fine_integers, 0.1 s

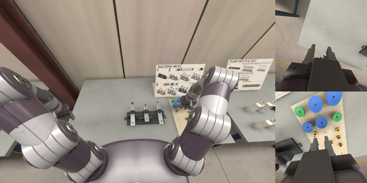R 399 -386 84, -1 2 -100, -15 -99 -2, 24. L 297 413 189, -1 0 -100, 30 -96 0, 40. Base. Camera 18 -4 783, 63 -3 -78, -5 -100 0
39883,-38563,8425,-31147,2415,135,2404,29722,41337,18927,31042,4692,-90,4036,0,0,0

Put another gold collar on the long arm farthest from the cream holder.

39334,-43339,6639,-31315,920,24,2404,29726,41337,18926,31042,4691,-101,4036,-19,-6,1
